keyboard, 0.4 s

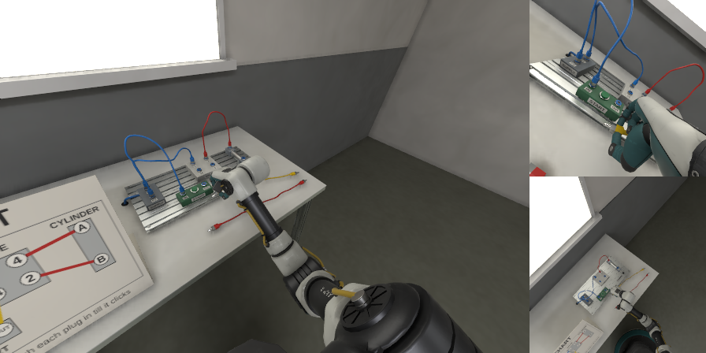R -126 521 506, -19 98 6, -69 -18 70, 2, tips 18 34 106, 18 59 108, 6 44 65, -10 41 58, -21 41 52. Base. Head -41 36. Camera 565, 5 65 76, 100 -7 0

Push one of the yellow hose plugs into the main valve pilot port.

> d3 r12 w46 i13 q3 l7 x2 thumb 2 8 -6 index 2 -6 -7 middle 0 1 -1 ring -1 1 0 little 0 0 -1
